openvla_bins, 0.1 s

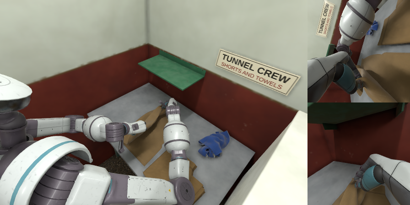R 81 31 1234, -45 24 86, 64 -59 50, 0, tips 21 48 154, 32 67 156, 5 65 154. L -98 164 997, -10 18 98, -94 32 -15, 0, tips 21 -41 153, 26 -62 154, 6 -59 154. Base. Camera 952, 0 -74 -67

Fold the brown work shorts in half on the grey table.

131 131 127 130 123 135 0 128 128 128 128 128 128 128 128 128 132 134 128 135 128 134 0 128 128 128 128 128 128 128 128 128 128 128 128
